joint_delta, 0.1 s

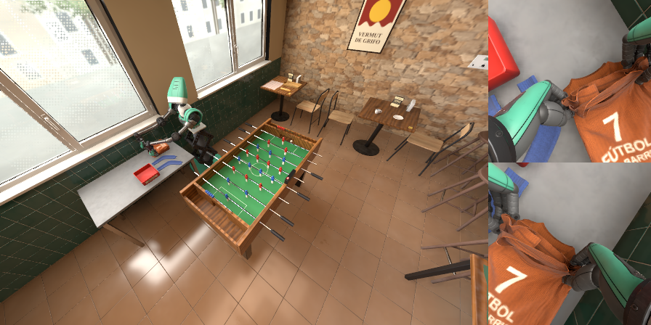R joints 58 9 -16 39 23 -94 -5, 563 -220 63, -63 -1 -77, 76 17 -63, 3, tips 14 35 125, 21 53 126, 4 53 127, -13 51 122, -29 53 111. L joints 59 -6 -44 39 45 -80 45, 538 -64 59, -58 -36 -73, -77 -5 63, 0, tips 13 -45 123, 24 -56 127, 4 -47 124, -13 -51 122, -29 -53 110. Torso joints 305. Base. Camera 635 1816 1436, -41 -53 -74, -74 67 -6

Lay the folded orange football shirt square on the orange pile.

R504499500491500504498541t501479499i500525500m500526499r499532501l501527499 L503497500491500503497538t503527501i499479499m500471502r500475500l501473500 B500500500
